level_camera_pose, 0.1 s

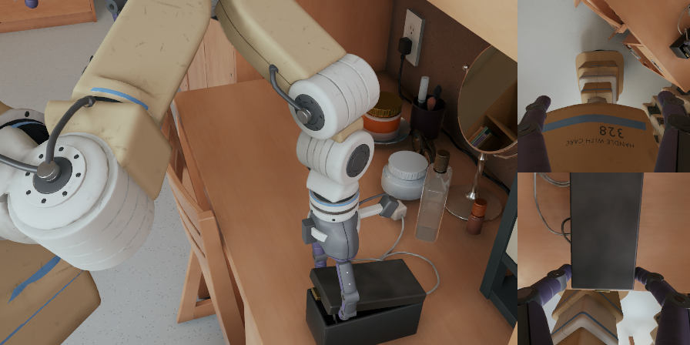R 91 613 545, 5 100 2, 28 0 -96, 70, tips 0 -44 146, 0 42 146. L -235 268 702, 0 100 0, 88 0 -48, 126, tips 0 75 146, 0 -74 147. Camera 720, -1 60 80, 100 2 0
R523653386505600502528500404070t500500500i500500500 L441567425500600500588500452126t500500500i500500500

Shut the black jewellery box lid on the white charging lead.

R522658386501600501528500404055t500510499i500488499
